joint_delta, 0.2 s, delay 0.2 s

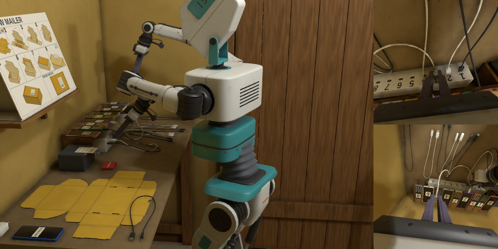R joints 117 19 -109 40 116 -83 -7, 678 -207 291, 31 16 -94, -45 90 0, 11. L joints 98 -4 -118 73 65 -76 112, 614 19 49, 59 29 -75, -44 90 0, 15. Torso joints 355. Base. Camera -717 1406 703, 53 -79 -31, -83 -55 -2

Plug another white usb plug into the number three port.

R496493500487501498495489 L497503493488484504498485 B500500500
